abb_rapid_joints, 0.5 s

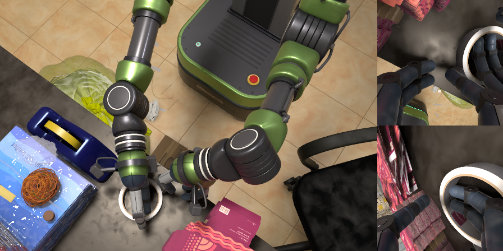R joints -24 51 30 105 -20 73, 827 193 34, 53 51 -68, -49 -47 -74, 26, tips 0 -22 146, 12 21 146, -12 21 146. L joints 9 33 79 46 -81 114, 738 225 32, 27 -13 -96, 48 -84 25, 13, tips 0 16 146, 12 -14 146, -12 -14 146. Torso joints 433. Camera 842 321 836, -27 -20 -94, -60 80 1
T_ROB_R: MoveAbsJ [-24.2,51.3,30.4,105.0,-20.5,73.0], vmax, fine, tool0;
T_ROB_R: g_MoveTo 26.2;
T_ROB_R: Set_thumb [0.0,-22.4,145.6];
T_ROB_R: Set_index [11.5,20.9,146.3];
T_ROB_R: Set_middle [-11.5,20.9,146.4];
T_ROB_L: MoveAbsJ [9.2,33.5,79.1,46.0,-80.9,114.0], vmax, fine, tool0;
T_ROB_L: g_MoveTo 13.3;
T_ROB_L: Set_thumb [0.0,16.0,145.8];
T_ROB_L: Set_index [11.5,-14.5,146.4];
T_ROB_L: Set_middle [-11.5,-14.5,146.4];
Set_torso [433.1];

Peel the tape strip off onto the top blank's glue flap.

T_ROB_R: MoveAbsJ [-24.1,50.7,30.6,107.7,-21.0,70.3], vmax, fine, tool0;
T_ROB_R: g_MoveTo 27.4;
T_ROB_R: Set_thumb [0.0,-22.0,145.7];
T_ROB_R: Set_index [11.5,22.3,147.4];
T_ROB_R: Set_middle [-11.5,22.8,147.3];
T_ROB_L: MoveAbsJ [7.7,33.0,82.6,45.0,-82.2,117.3], vmax, fine, tool0;
T_ROB_L: g_MoveTo 12.9;
T_ROB_L: Set_thumb [0.0,15.5,145.9];
T_ROB_L: Set_index [11.5,-14.1,146.5];
T_ROB_L: Set_middle [-11.5,-14.1,146.5];
